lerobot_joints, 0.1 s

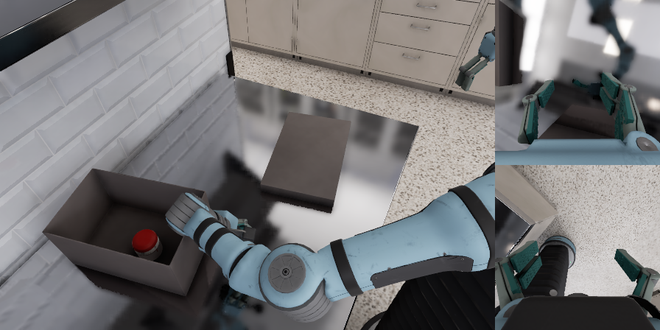R joints 65 7 40 3 -105 -6, 553 -272 1061, 0 0 -100, 0 -100 0, 120. L joints 0 69 60 94 -88 30, 276 524 981, 7 -41 -91, -86 44 -26, 80. Torso joints 483. Camera -107 566 1690, 66 -12 -74, -25 -96 -7
{"right_j1.pos": 65.4, "right_j2.pos": 7.0, "right_j3.pos": 39.6, "right_j4.pos": 2.9, "right_j5.pos": -105.2, "right_j6.pos": -5.6, "right_grip.pos": 100, "left_j1.pos": -0.4, "left_j2.pos": 68.5, "left_j3.pos": 60.4, "left_j4.pos": 94.3, "left_j5.pos": -87.5, "left_j6.pos": 30.0, "left_grip.pos": 67, "t1.pos": 483.2}

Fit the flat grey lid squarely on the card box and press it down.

{"right_j1.pos": 65.5, "right_j2.pos": 7.0, "right_j3.pos": 39.5, "right_j4.pos": 2.9, "right_j5.pos": -105.2, "right_j6.pos": -5.7, "right_grip.pos": 100, "left_j1.pos": 3.3, "left_j2.pos": 65.4, "left_j3.pos": 61.8, "left_j4.pos": 93.2, "left_j5.pos": -87.8, "left_j6.pos": 41.8, "left_grip.pos": 67, "t1.pos": 483.2}
